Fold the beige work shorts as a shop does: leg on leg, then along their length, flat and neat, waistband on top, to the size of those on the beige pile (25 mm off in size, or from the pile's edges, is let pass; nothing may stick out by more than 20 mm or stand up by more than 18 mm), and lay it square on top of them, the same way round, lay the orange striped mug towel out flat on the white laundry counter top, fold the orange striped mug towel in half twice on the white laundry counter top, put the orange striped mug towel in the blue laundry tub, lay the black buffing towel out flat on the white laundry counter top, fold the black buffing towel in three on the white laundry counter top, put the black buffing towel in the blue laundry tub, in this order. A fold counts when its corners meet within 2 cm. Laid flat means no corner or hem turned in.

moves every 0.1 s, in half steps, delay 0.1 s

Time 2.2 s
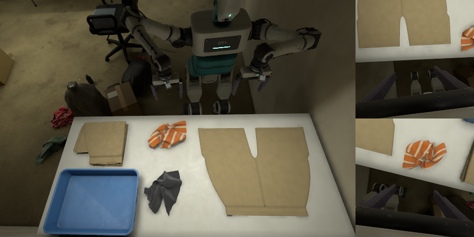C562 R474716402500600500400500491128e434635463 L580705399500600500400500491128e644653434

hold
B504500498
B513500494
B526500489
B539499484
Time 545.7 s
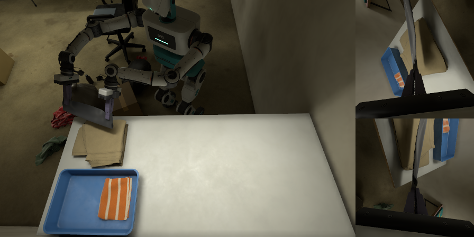C562 R321720399475574438472433431003e356680514 L388720372475574438528567569003e478689413

R505498496 L505500496 B505500502
B514500512
B527501521
R498506494502500499500 L499504496 B538501530
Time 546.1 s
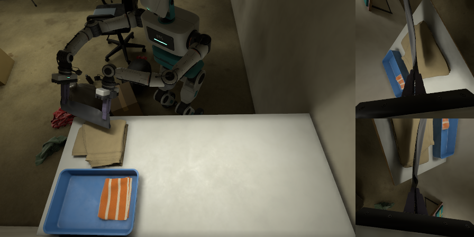C562 R319719397474574438472433432003e354680511 L386719370474574438528567568003e476689410

B548502537
L502502499 B555502543
R500500497 B560502547
L500502497500498500500 B563503550
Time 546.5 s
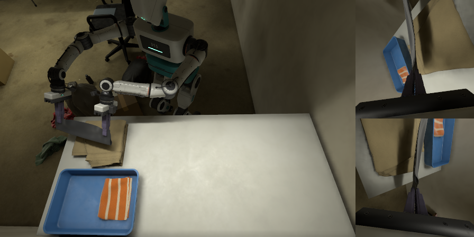C562 R323720362482574436480433428003e345680479 L392719343481574436521567571003e477689392

L502500499 B564503550
B562503549
B557503546
B551502541
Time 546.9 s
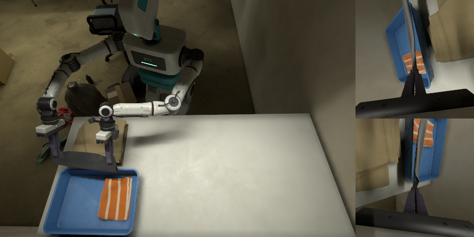C562 R334720315492575434491433426003e338680434 L406720306492574433509567574003e482689369

B543501535
B533501527
R498498504 B522501518
L498496504 B510500509
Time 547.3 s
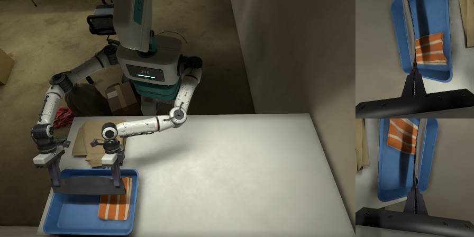C562 R346720283499575434499434425003e337680402 L418720282499574433501567574003e487689353

hold
R498498504
hold
hold
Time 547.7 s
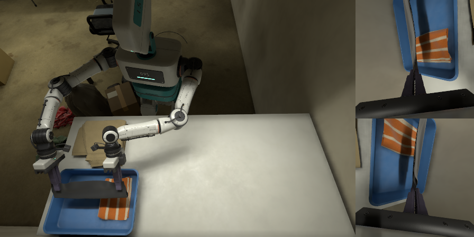C562 R348720279500574433500433426003e337680398 L420720280500574433500567574003e488689351

hold
hold
hold
R496508498 L496506498
R494516495 L494514495
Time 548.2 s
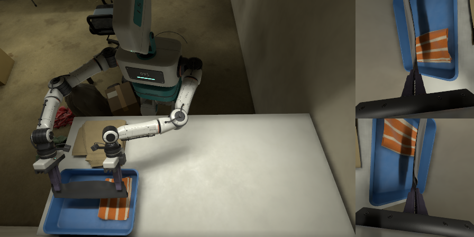C562 R348720279500574433500433426003e337680398 L420720280500574433500567574003e488689351

R490524493 L488522491
R487530492 L487528490
R487534492 L487530490500502500500
R490534493500502500500 L488530491
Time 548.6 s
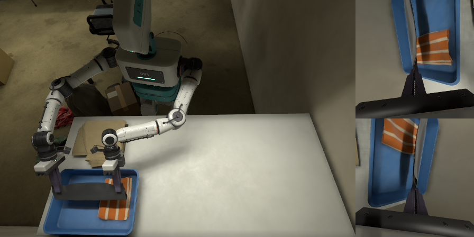C562 R346725278500575433500433425003e338683397 L418724278501574433500567574003e485690352

R492534493 L491530492
R494534495 L492530493
R496534495498500501500 L496532495
R499534496 L499532496
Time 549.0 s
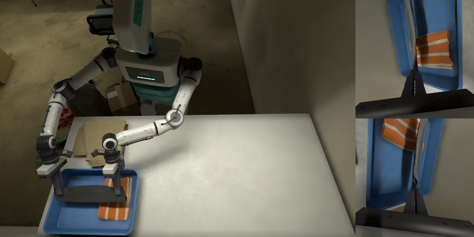C562 R344733276500575433499433425003e338686396 L416731276500574433500567574003e483693353

R500534497 L502534496
R500536497 L500534497
R500536497 L500534497
R499536498 L500534500
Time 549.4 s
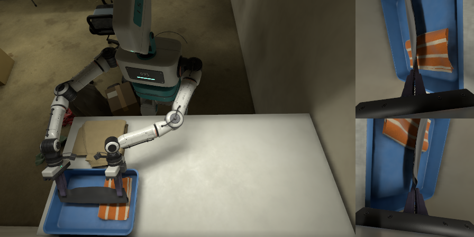C562 R344740276499574433500433426003e339690396 L416739275500574433500567574003e483696354

R499528498 L500528500
R500520500 L500520500
R500514500 L500514500
R498510501 L498510501
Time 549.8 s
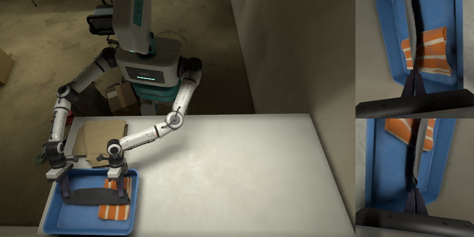C562 R344747275499574433500433426003e340693396 L416745275500574433500567574003e483699354

R500512503 L500510503
R501514504e497498502 L501514504
R499516506 L501516504
R499514506 L501516504
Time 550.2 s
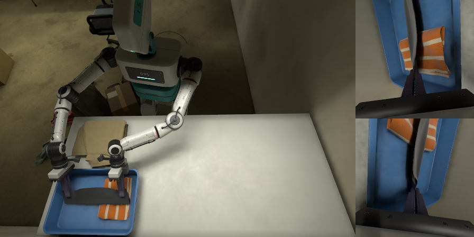C562 R344750276499574433500433426003e340694396 L416748276500574433500567574003e483701355

R500516507 L500514507
R500516507 L500514507
R500516507502500499500 L500514507501500502500
R500516507 L500514507503500500500
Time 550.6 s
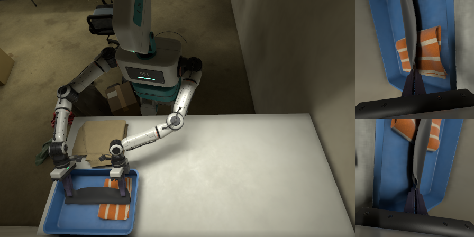C562 R344753277499574433500433426003e339695397 L416751277500574433500567574003e484703355

R500514507503500500500 L500514507
R499514508 L499514508
R500512507 L500512507
R499510506 L501508504503500500500
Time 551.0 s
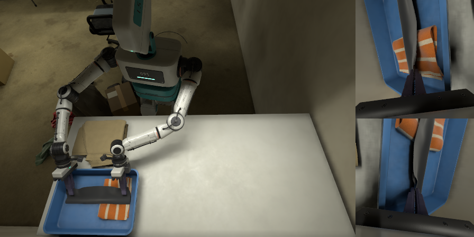C562 R344756279499575434499434425003e338696398 L416754279500575434500566575003e484704355

R500506503 L500504503
hold
hold
hold
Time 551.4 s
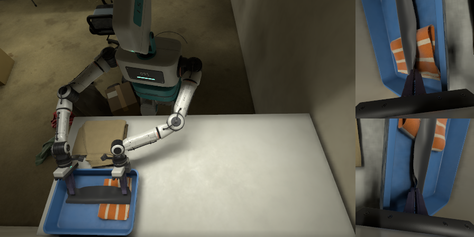C562 R344758280499575434499434425003e338697398 L416755279500576435500565576003e484705355

R500498497502500499510 L500498497500500500510
R499496496500500500509 L499496496500500500509
R501496494 L499496496
R500498497500500500515 L499496496500500500515
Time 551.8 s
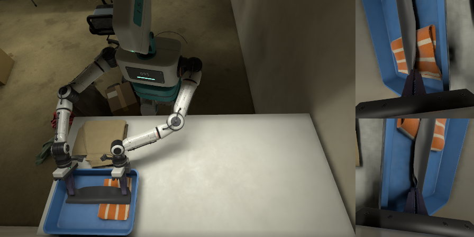C562 R344757279499575434499434425011e338697398 L416755279500576435501565576003e484705355

R502496496 L501496494
R501496494500500500512 L501496494498500501512
R501496494
R499496496 L500498497500500500500
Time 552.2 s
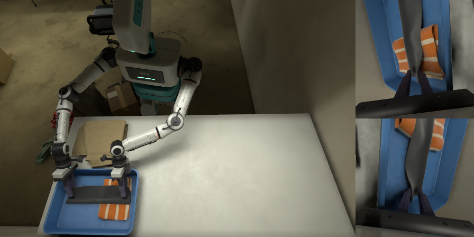C562 R344756278499575434499434425024e339696397 L416754278499575434500566575024e484704355

hold
R500498500
R501496504 L500498503
R499494508 L499494508
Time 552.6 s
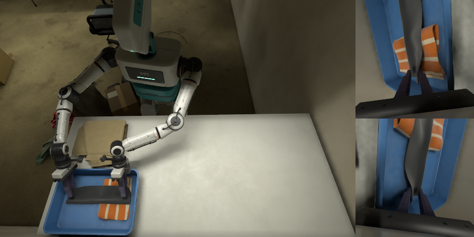C562 R344756278500575434499434425024e339696397 L416753277499576434500566576024e484704355

R500492513 L500490513
R500490517 L502488516
R500488517 L502486516
R501486514 L501486514
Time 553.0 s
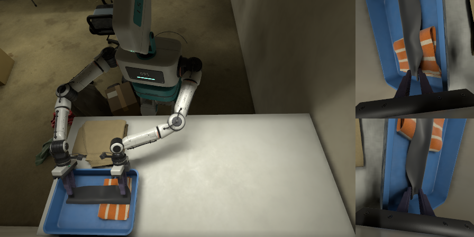C562 R344754281499575434499434425024e337695399 L416751280499575434500566575024e485704355

R500484513 L500486513
R500484513 L500486513
R498484511 L498484511
R499486508 L500484510
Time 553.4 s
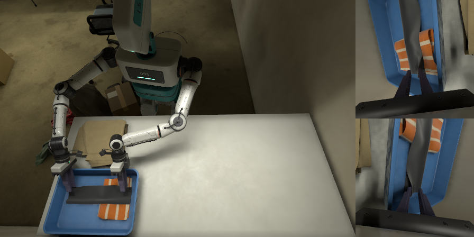C562 R344751283499575434499434425024e334694402 L416748283499575434500566575024e487703354

R500486507503500500500 L500486507502500499500
R500484507 L500486507
R502482506503498500500 L500484507503500500500
R500482507 L499484506503500500500
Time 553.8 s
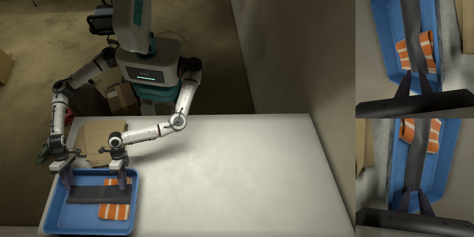C562 R344747285499576435499435424024e332692403 L416745285500576435501565576024e487702353

R499482506504500499500 L501486504504500499500
R499482506 L501486504
R501480504503500500500 L501484504503500500500
R500482503503500500500 L500482503503500500500
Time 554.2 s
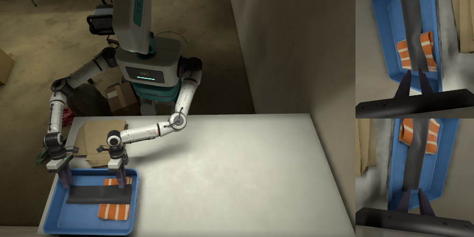C562 R344743287500577437500437423024e332690404 L416741286500578437501563578024e487700353

R501486502503500500500 L500486503503500500500
R501490502503500500500 L500492503
R500494500 L500496500
hold
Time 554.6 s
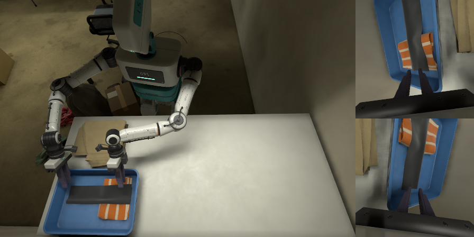C562 R344740287499579438500438421024e332688403 L416738287499579438501562579024e486698353

hold
hold
R502482506502500499509e497482502 L502486506503500500509
R504464512504500499527e497474502 L507468512504500499527
R507448520507500500500 L513452520507500500500
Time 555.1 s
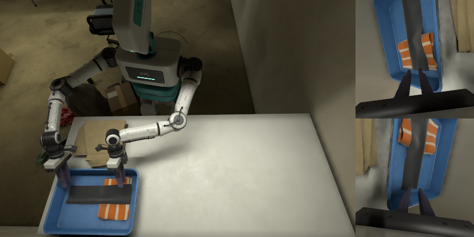C562 R344738287500579439499439421024e332687403 L416737287499579439501561579024e487698353

R511442524508500501538 L518446527510500500540
R513448530508502501500 L522454529509500498500
R514464535509504498508 L523466530509502498511
R514476539509504498500 L527476532509504498500
